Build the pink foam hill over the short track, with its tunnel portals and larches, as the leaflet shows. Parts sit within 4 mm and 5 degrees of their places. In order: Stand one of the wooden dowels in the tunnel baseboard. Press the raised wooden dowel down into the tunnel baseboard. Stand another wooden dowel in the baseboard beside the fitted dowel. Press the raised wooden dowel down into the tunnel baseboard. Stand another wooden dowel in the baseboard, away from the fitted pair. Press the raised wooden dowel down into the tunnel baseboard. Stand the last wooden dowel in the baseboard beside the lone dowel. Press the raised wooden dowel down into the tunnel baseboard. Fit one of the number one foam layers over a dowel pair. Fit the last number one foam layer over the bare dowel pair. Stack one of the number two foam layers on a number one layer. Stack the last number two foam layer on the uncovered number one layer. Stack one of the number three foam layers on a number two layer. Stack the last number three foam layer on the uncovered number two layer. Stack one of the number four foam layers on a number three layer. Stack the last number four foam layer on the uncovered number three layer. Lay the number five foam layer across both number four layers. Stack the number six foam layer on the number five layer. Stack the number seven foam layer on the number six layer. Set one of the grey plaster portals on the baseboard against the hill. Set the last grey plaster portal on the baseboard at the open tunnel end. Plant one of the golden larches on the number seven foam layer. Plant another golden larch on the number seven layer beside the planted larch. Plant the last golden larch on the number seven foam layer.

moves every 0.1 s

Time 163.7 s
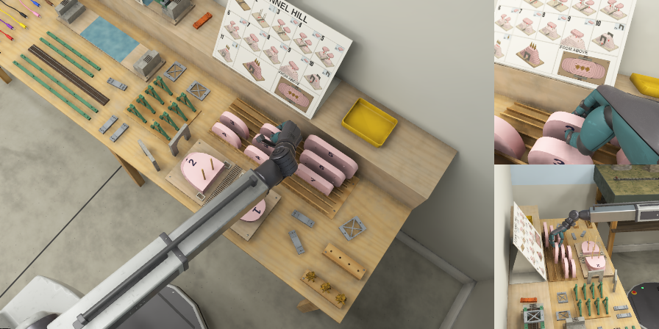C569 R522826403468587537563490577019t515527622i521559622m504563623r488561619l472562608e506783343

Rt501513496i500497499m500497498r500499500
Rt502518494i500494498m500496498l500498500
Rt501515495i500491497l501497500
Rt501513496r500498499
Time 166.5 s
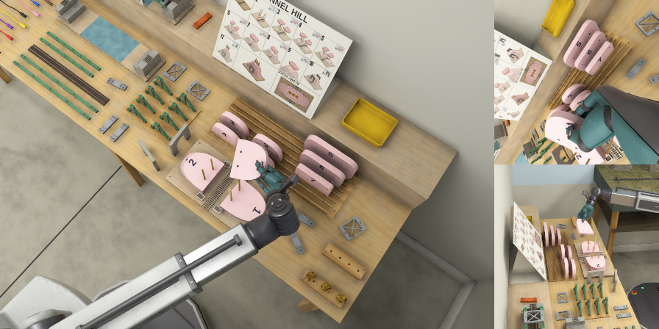C569 R507792357441520578552584518010t516533621i521558622m504558622r488560619l472557608e499760298

R487497465495516527500
R488499465495515527500
R490508469495513524500
R492519475496510519500
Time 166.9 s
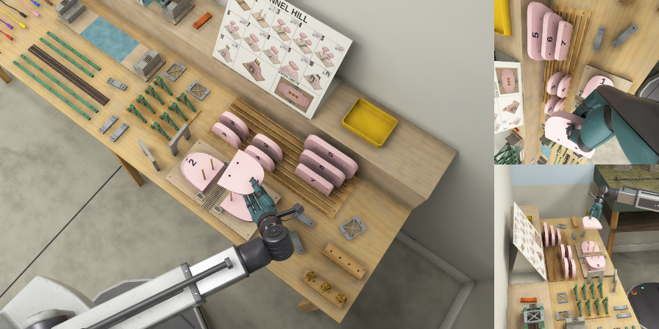C569 R503791343456507589519598502010t516533621i521558622m504558622r488560619l472557608e494761285

R495529486498506511500
R499533495
R501531500499500501500
R501526501
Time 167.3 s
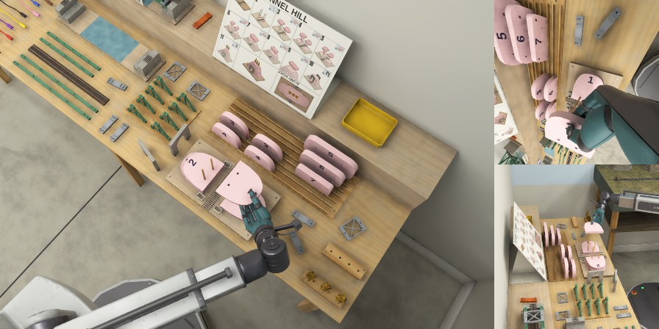C569 R501804339460504592509600500010t516533621i521558622m504558622r488560619l472557608e493772281

R500515501
R500505501
hold
R501500500
Rt500513495m500496499r500499500l499499500
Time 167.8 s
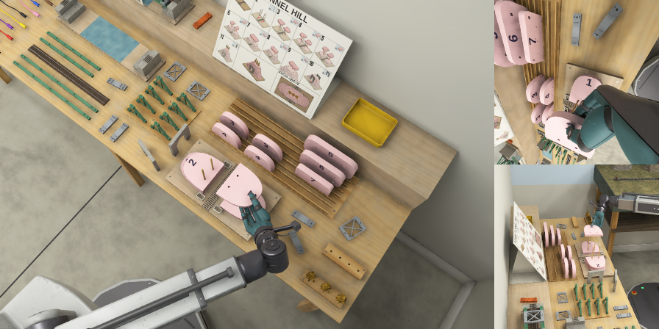C569 R501808339460504592509600499010t516533621i521558622m504558622r488560619l472557608e494775281

hold
hold
R501504501500500502500
R502508502500501504500
